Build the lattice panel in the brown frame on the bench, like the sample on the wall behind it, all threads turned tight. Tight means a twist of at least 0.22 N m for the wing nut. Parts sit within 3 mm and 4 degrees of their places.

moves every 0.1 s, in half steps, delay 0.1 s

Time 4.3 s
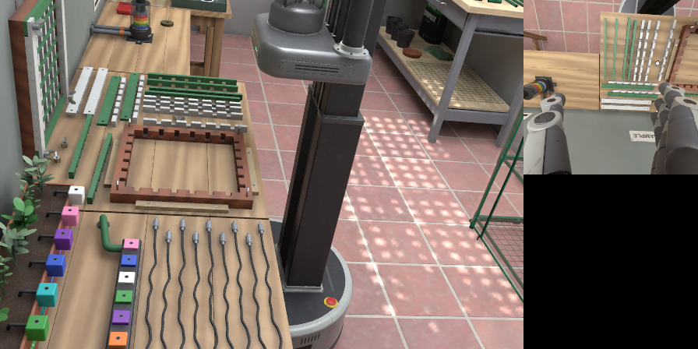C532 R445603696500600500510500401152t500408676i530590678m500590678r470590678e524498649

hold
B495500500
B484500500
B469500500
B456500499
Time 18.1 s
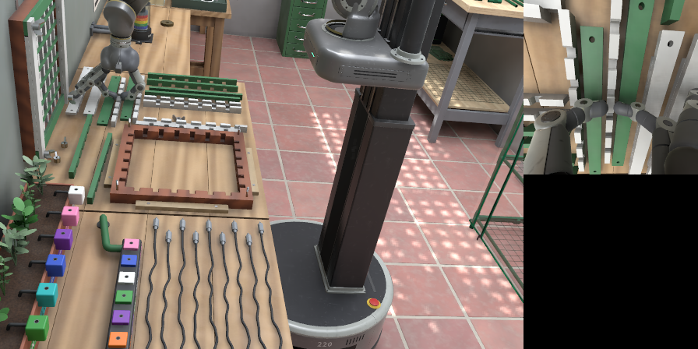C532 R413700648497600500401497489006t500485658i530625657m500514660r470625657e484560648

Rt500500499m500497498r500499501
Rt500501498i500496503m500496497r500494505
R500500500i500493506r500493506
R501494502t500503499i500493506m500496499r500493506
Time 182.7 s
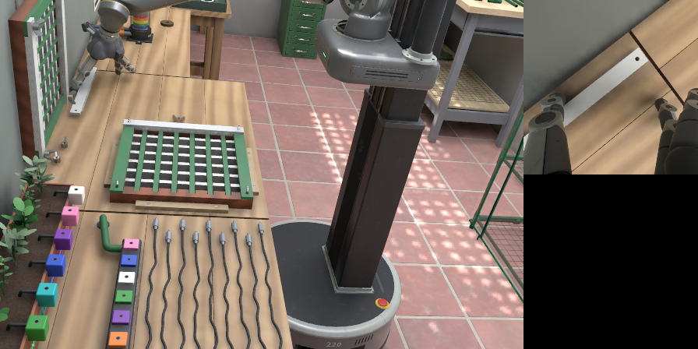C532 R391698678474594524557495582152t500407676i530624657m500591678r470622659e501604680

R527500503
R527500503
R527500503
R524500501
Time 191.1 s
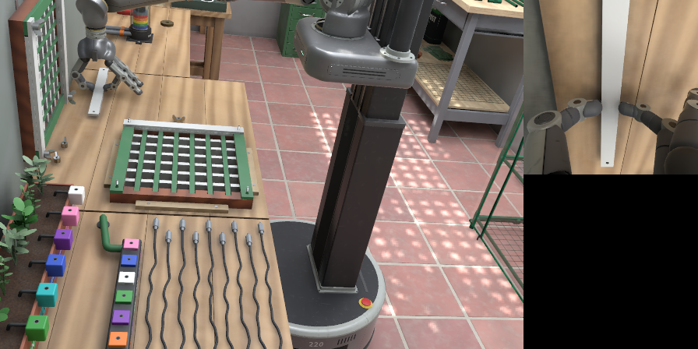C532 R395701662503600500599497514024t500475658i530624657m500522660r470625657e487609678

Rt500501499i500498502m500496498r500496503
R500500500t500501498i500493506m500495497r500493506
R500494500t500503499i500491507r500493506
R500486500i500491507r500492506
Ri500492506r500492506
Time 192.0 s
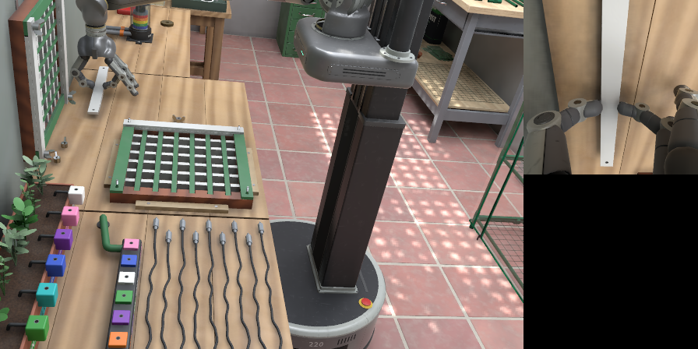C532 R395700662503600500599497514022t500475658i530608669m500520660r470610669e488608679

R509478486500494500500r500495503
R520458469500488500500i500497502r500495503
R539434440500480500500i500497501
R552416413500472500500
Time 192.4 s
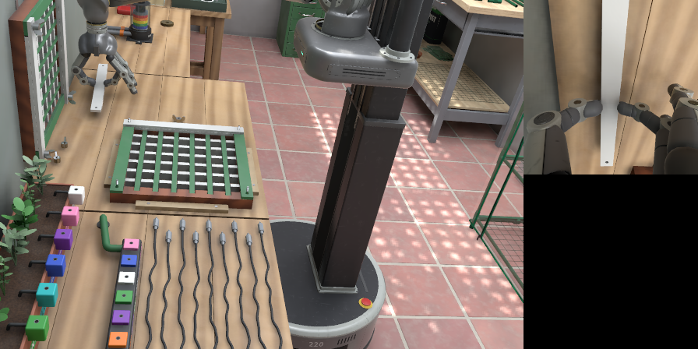C532 R397695658503600500598497519022t500475658i530602673m500520660r470603673e489604682

R561410402500468500500e511446522
R565410396499466498500e507450512
R565416396499466498500e501448502
R565426396499466498500e495454493
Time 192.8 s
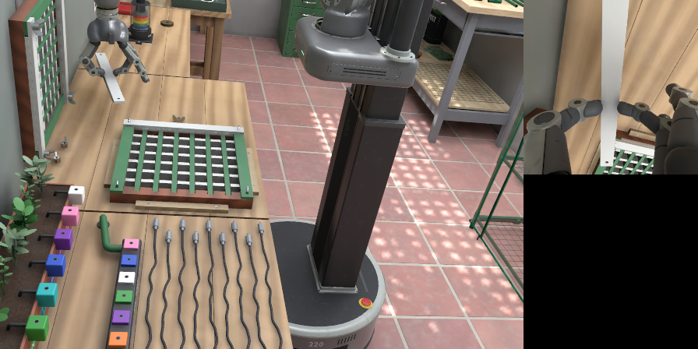C532 R410676638502600502591498541022t500475658i530600674m500520660r470601674e492592687

R566452393499466498500
R566482393499466496500
R564494394499464496500e478496472
R564498394499464498500e474504465
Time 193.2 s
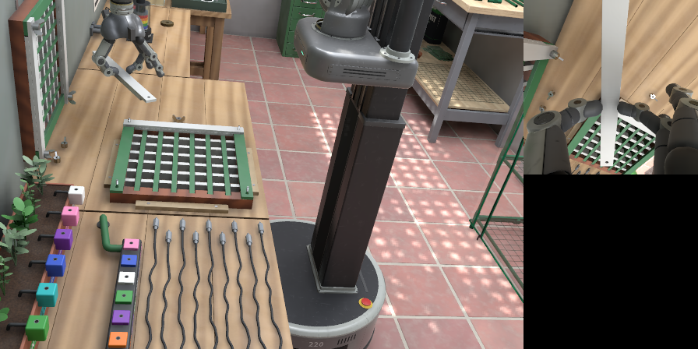C532 R425665615502600503578497563022t500475658i530600674m500520660r470601674e490584685

R565500396497466499500
R563500396497466499500
R564500398499466498500
R564502398499466498500e467504442
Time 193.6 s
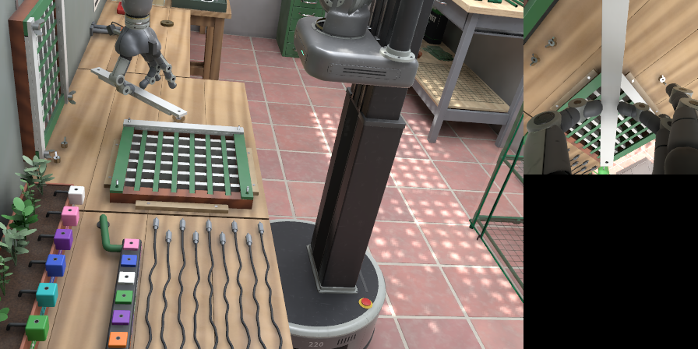C532 R439665591501600503557497582022t500475658i530600674m500520660r470601674e484584676

R563514396498466501500e467516438
R565526396498466501500e467522431
R565538396499466498500e468522422
R563546396499466498500e470524411
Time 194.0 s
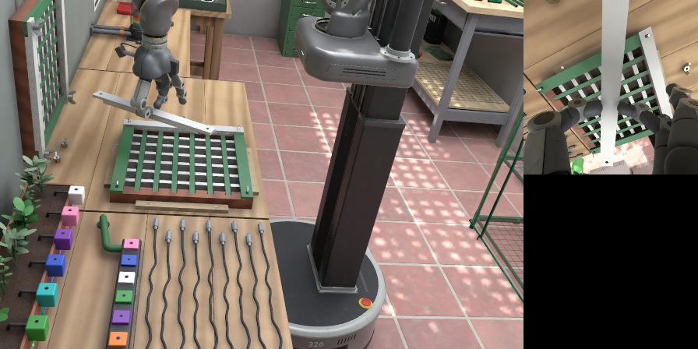C532 R454668568501600503534497594022t500475658i530600674m500520660r470601674e477586661

R564550398500466500500e474534409
R564546398498468501500
R561548402498468501500
R557548409497470499500
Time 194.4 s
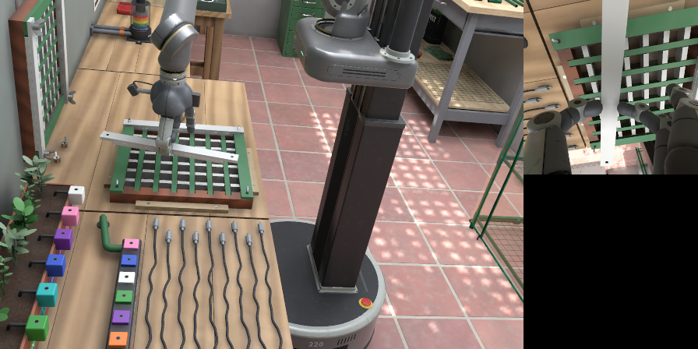C532 R468679545500600504508496600022t500475658i530600674m500520660r470601674e471592640

R542536432497478499500e498532434
R527522458498486501500e500520461
R512510482498494501500e501510485
Re500502500
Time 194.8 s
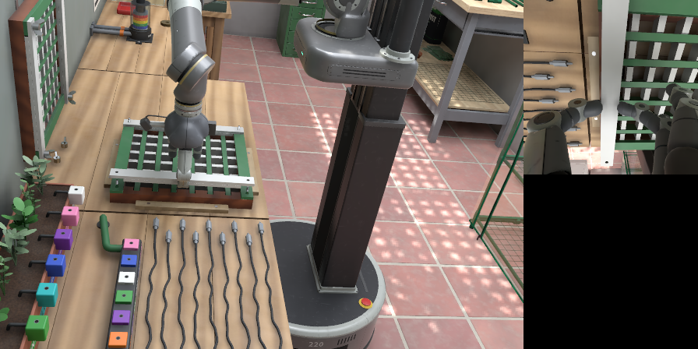C532 R477687529500600503490497599022t500475658i530600674m500520660r470601674e470597623

hold
hold
R497504499500500500500
R497510499503498501500
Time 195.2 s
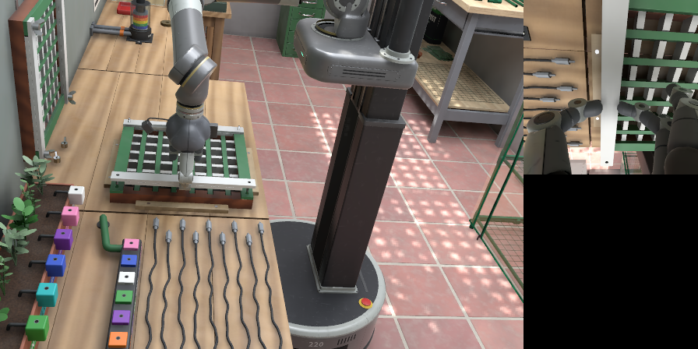C532 R478687529500600503490497599022t500475658i530600674m500520660r470601674e470597623

R500508500
R501504502503500501500
R499502503
R496502501
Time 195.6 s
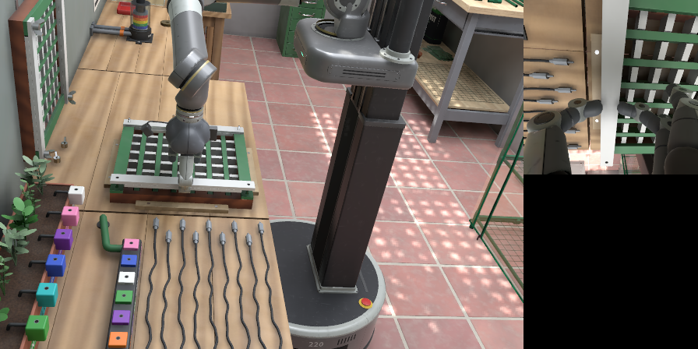C532 R478689529499600505489495599022t500475658i530600674m500520660r470601674e470597621

R497502499
R499502498
R502502499
R504502499
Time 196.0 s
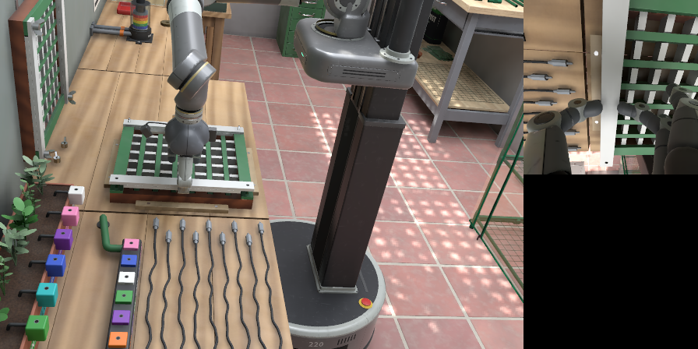C532 R477690529499600505489495599022t500475658i530600674m500520660r470601674e470597621

R503502501
R501502502
hold
hold
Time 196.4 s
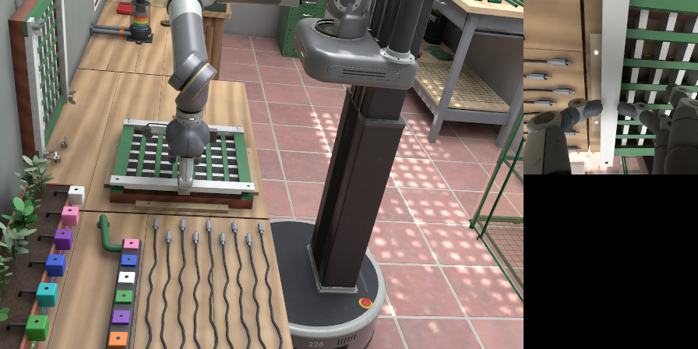C532 R478690529499600505489495599022t500475658i530600674m500520660r470601674e470598621

R500500500
hold
R500502500
R500506500
R500512500503500501500
R500514500
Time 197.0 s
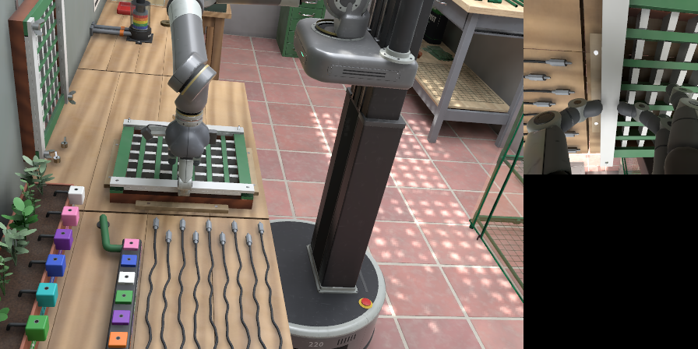C532 R478691529499600505489495599022t500475658i530600674m500520660r470601674e470598621

R500512500
R500506500t500503499m500494497r500499500
hold
hold
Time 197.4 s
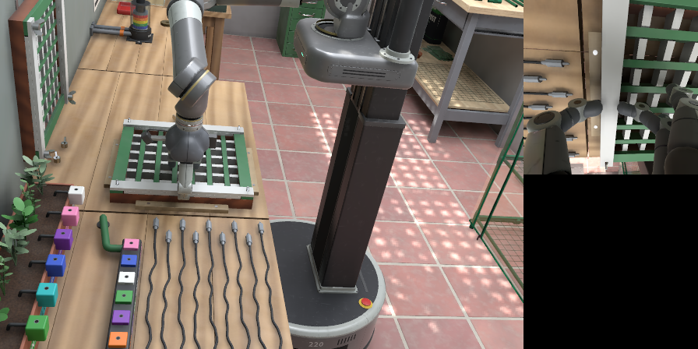C532 R478694529499600506489494599022t500475658i530600674m500520660r470600674e470599619

Rt500502499m500497498
R501496502t500500499m500500501
R501488502t500498500m500502500
R500480500t500497500m500503500
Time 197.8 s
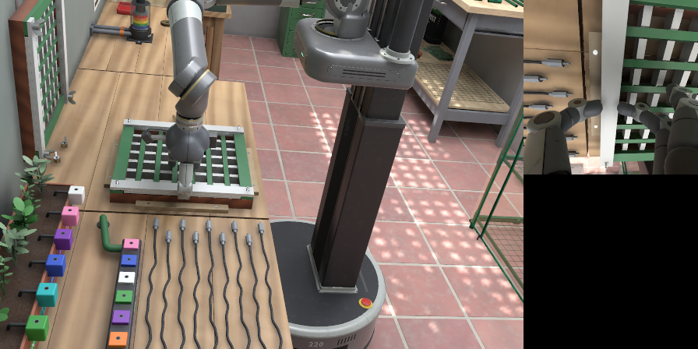C532 R478693529499600506489494599022t500475658i530600674m500520661r470600674e470599620

R500478500i500508496m500505499r500509496e500494504
R500480500i500515491m500504500r500514491
R500488500i500516490r500516489
Ri500515489r500513491
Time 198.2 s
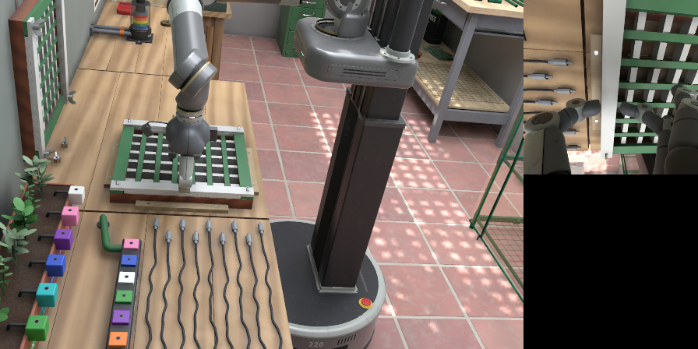C532 R478689529499600506489494599029t500472658i530610668m500525660r470609669e470597620

Ri500511491r500511492
Ri500508494r500508494
Rm500501500
Rt500488507i500501499m500512507r500501498
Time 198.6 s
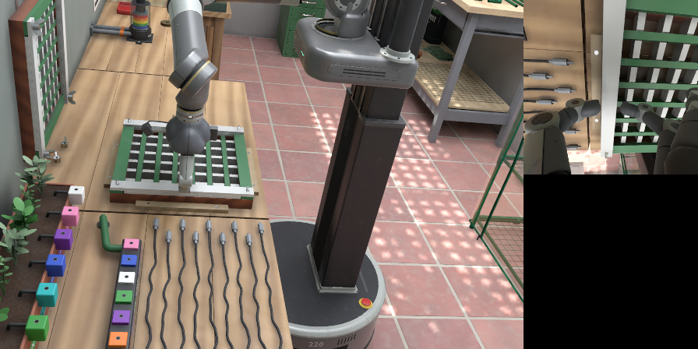C532 R478688529499600506489494599030t500472658i530624658m500525660r470623659e470597620

Rt500459514i500497501m500542514r500498500
Rt500428507i500497502m500569510r500499500
Rt500424493i500498499m500574496r500497501
Rt500444486i500500498m500555486
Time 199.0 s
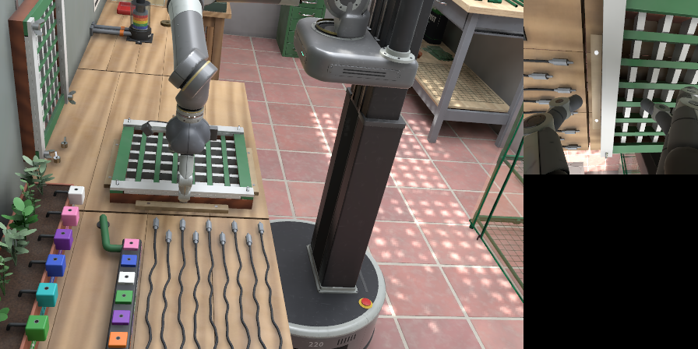C532 R478688529499600506489494599129t500425673i530617663m500577676r470622658e470597620

Ri500501497m500528487
Rt500486491m500512492
Rt500493495
Rm500502498
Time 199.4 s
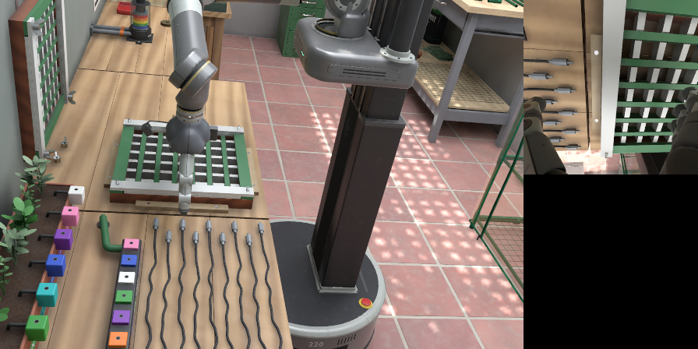C532 R478688529499600506489494599152t500384658i530618660m500618661r470619660e470597620

R500496500
R500482500
R496464501
R482444503500504500500
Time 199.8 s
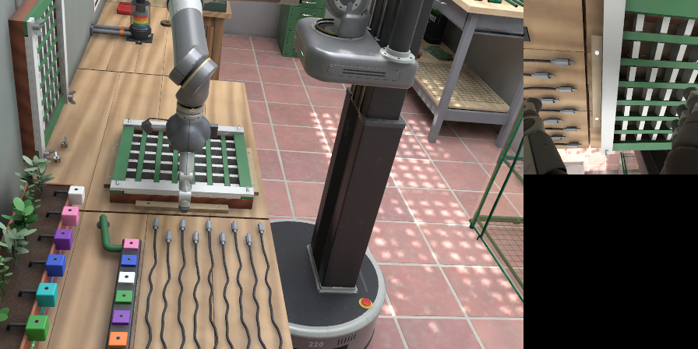C532 R478686529499600506489494599152t500380656i530619660m500618660r470619660e470596620

R467434504502510499500
R449450507504526499500e500474506
R437474509504544499500e500498500
R440490510506558498500e499512498
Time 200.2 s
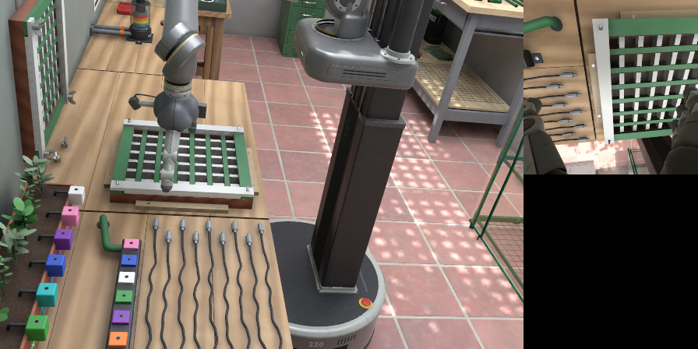C532 R469674530500600508504492600152t500380656i530619660m500618660r470619660e470588622

R450498511506566498500
R462502508504560500500
R469502508504548500500
R469498508504542499500e504582505
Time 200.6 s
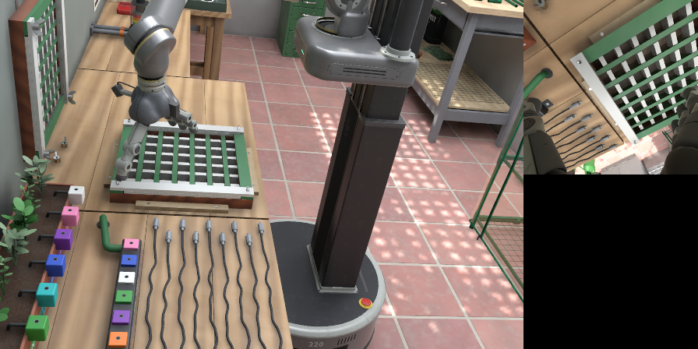C532 R459673532505599510548489587152t500380656i530619660m500618660r470619660e470591622

R453506505503542497500e508604499
R431518505503542497500e509572486
R410532500502528499500e508536471
R398550497501512502500e507522452
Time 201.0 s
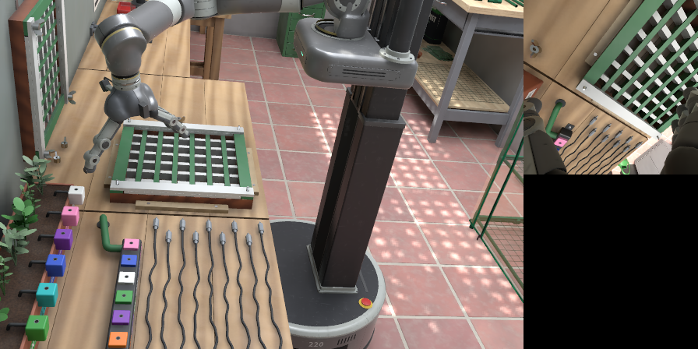C532 R446676533512599509572485567152t500380656i530619660m500618660r470619660e471607620

R404560496e509520445
R421562496
R449552496
R476536499
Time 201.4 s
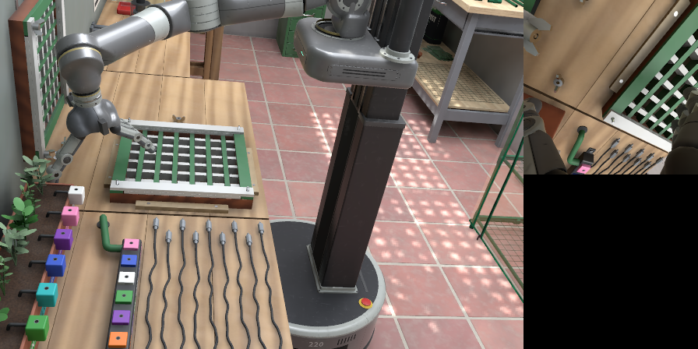C532 R427689532513599510575484565152t500380656i530619660m500618660r470619660e473611609

R493518498
hold
hold
R500500500
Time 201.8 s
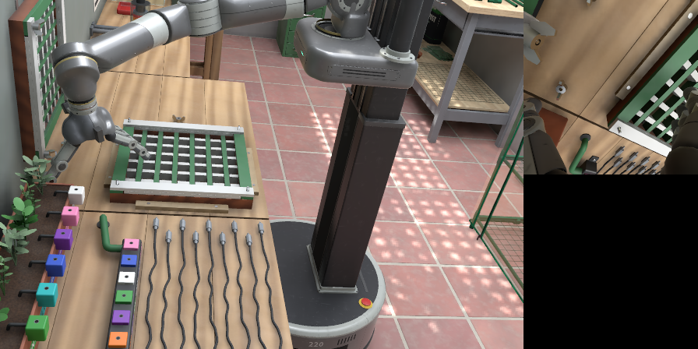C532 R425692532511599509574485565152t500380656i530619660m500618660r470619660e474613606

hold
R500506500
R500514500
R500524500
R498532501
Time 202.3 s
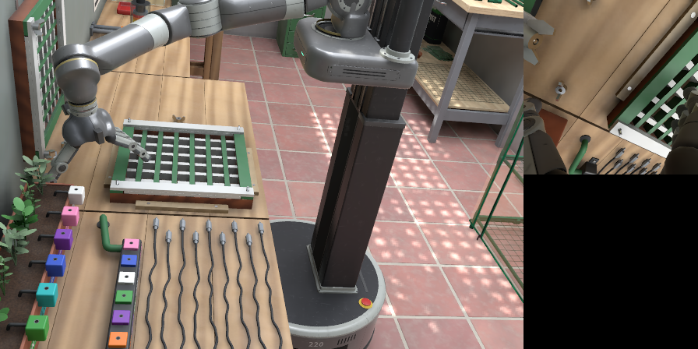C532 R425694532511599509574486565152t500380656i530619660m500618660r470619660e474614606

R498530501
R500520500
R504510505
R508502514
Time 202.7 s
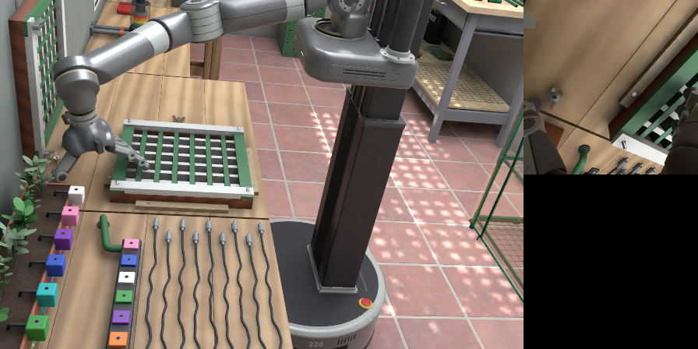C532 R425700532511599509574485565152t500380656i530619660m500618660r470619660e475616604

R511500522
R512498525e496512534
R514498525
R516500526
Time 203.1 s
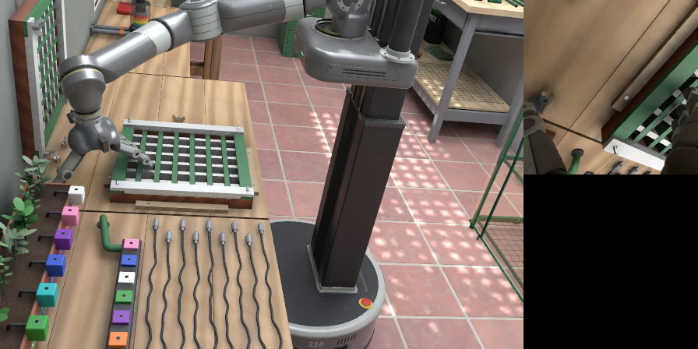C532 R427700536510599509574486565152t500380656i530619660m500618660r470619660e474618611

R515502528502500499500
R515500527
R515500527
R515500528
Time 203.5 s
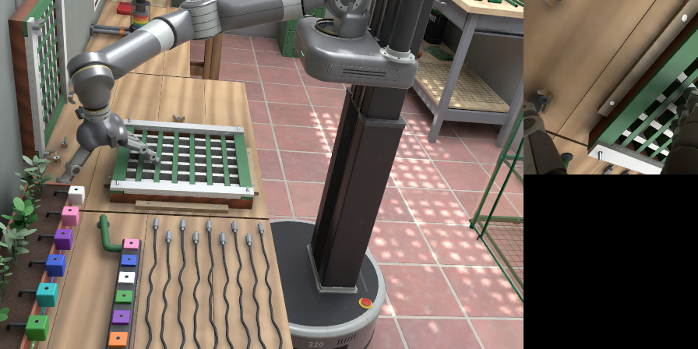C532 R430700542510599510574486565152t500380656i530619660m500618660r470619660e474619619

R515500527
R515500527
R515500527
R514500525
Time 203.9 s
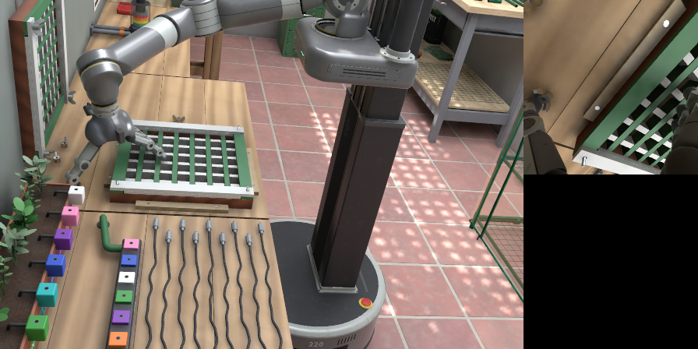C532 R434700548510599510574486565152t500380656i530619660m500618660r470619660e474620627

R509500518
R505498509
R501488504e500498504
R500472500e499494503
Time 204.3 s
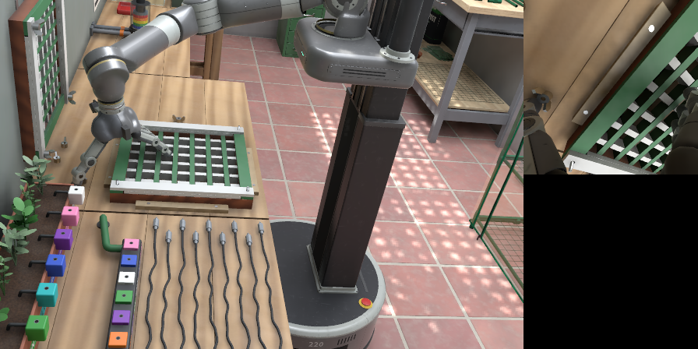C532 R436700552511599510574486565152t500380656i530619660m500618660r470619660e474620632

R500464500e495482504
R501466502e495482504
R501478502e497488503
hold
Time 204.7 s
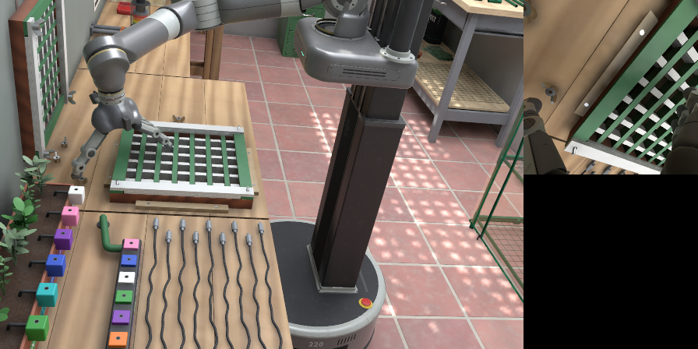C532 R436693552511599510574486565152t500380656i530619660m500618660r470619660e474618633

hold
R498484507505494502500
R498470518511486506500
R498470535518472514500
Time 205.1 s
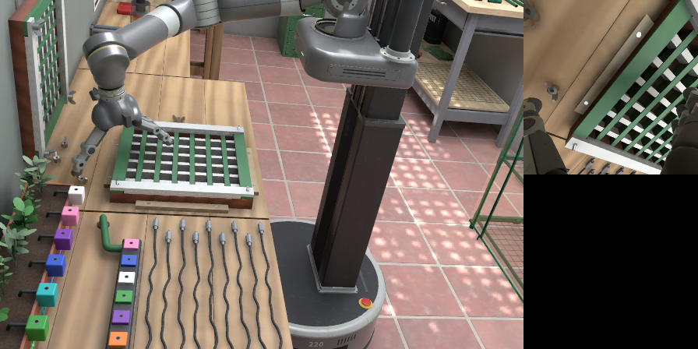C532 R436691553510599512573485566152t500380656i530619660m500618660r470619660e473615633

R494480552526462522500
R480490559528456528500
R460498558529454530500e496452519
R433502554525456531500e499468513
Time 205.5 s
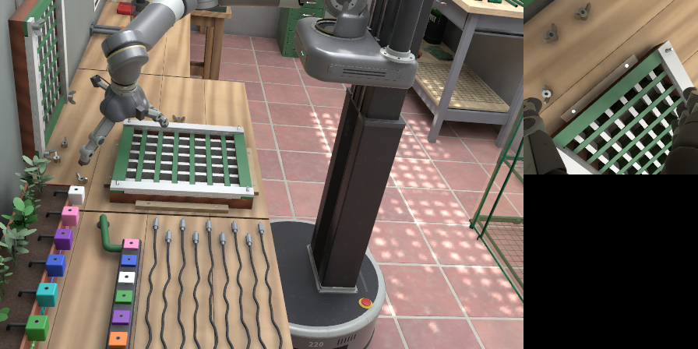C532 R433686564488595528556483581152t500380656i530619660m500618660r470619660e471603637

R409504548519460533500e501478519
R399516543515464533500e501476519
R406528539512468530500e501490515
R429526527507476523500
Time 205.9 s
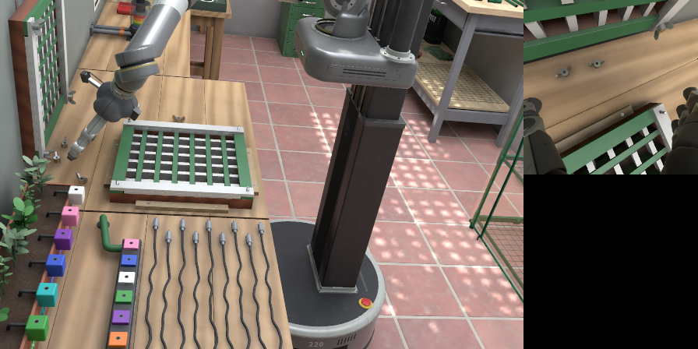C532 R414688575456583533532480593152t500380656i530619660m500618660r470619660e471597641

R455524517503486514500
R479516508501494508500
R494506500
hold
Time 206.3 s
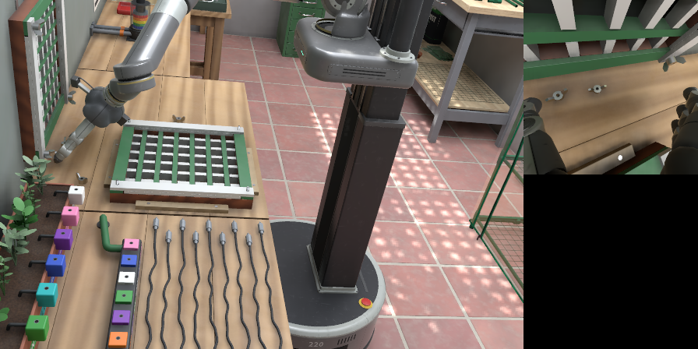C532 R403693579443576530523479595152t500380656i530619660m500618660r470619660e472599643

hold
R500510500
R502518499
R502522499
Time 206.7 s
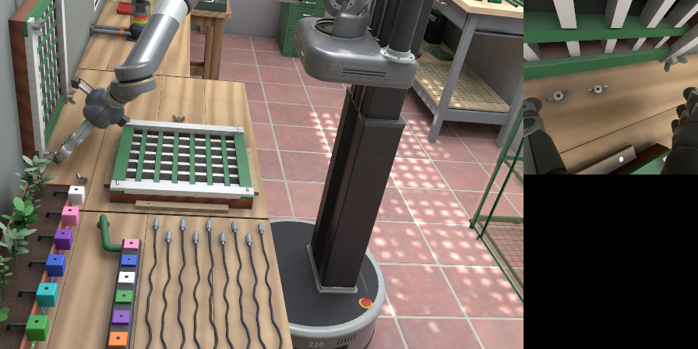C532 R403694579442576530523479595152t500380656i530619660m500618660r470619660e472599643

R499520498
R495514498
R488504496
R479500495
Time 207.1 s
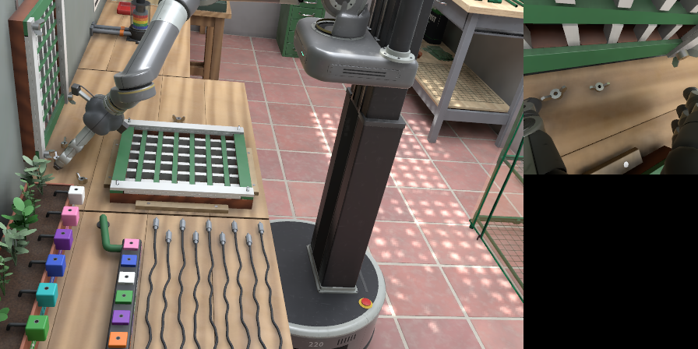C532 R402698579442576530523479595152t500380656i530619660m500618660r470619660e472602642

R472500494
R474500493e497494480
R481500495e496486484
R487500501e499490496
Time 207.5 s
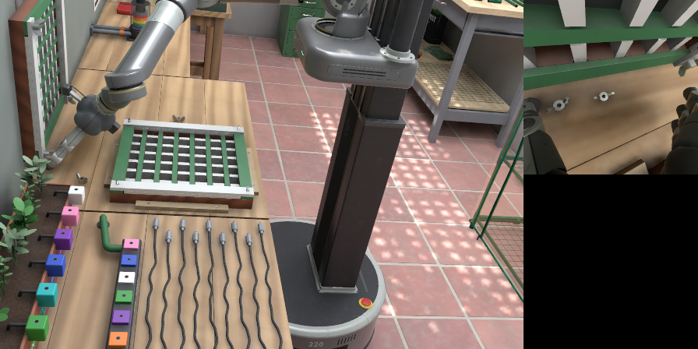C532 R397698577443576530523480595152t500380656i530619660m500618660r470619660e471602639

R495500508e501496502
R495500515
R495500519500500500500
R495500521
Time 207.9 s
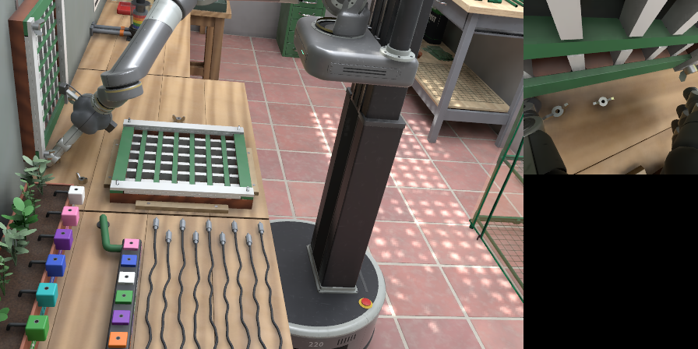C532 R395698579442576530523479595152t500380656i530619660m500618660r470619660e471601638

R493500522
R495500519
R496500519
R499500513
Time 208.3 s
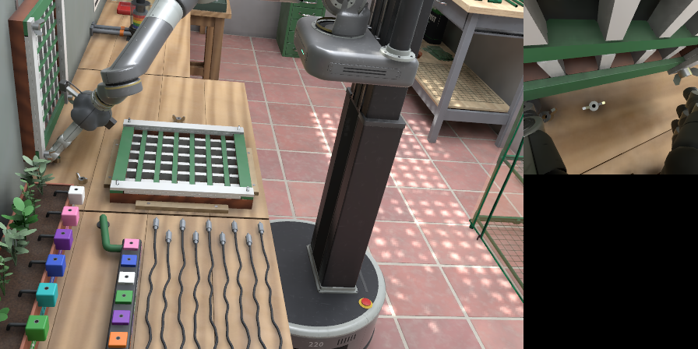C532 R394698583442576530523480595152t500380655i530619660m500618660r470619660e472600642

R500500506
R508500503
R517500506
R523500508t500501501
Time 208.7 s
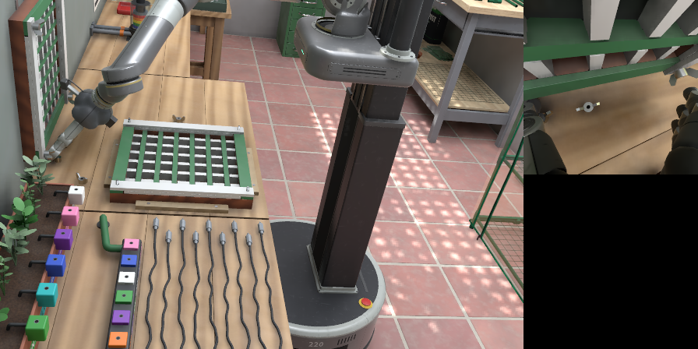C532 R394698585442576530523480595152t500380655i530619660m500618660r470619660e472600644

R524500508t500501500
R526500507
R526500507
R524500508
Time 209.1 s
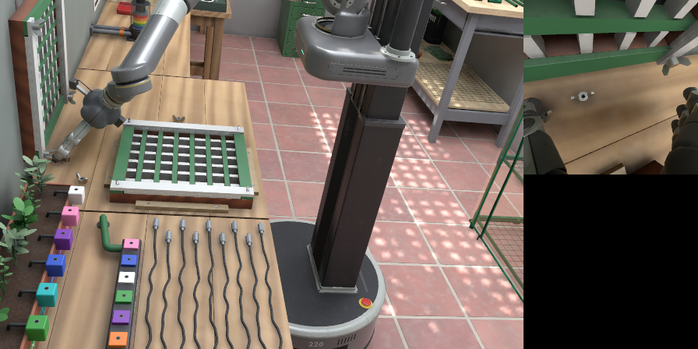C532 R400698587442576530523480595152t500381656i530619660m500618660r470619660e472598647

R524500508t500499500
R524500508e502502512
R524500508
R524500506
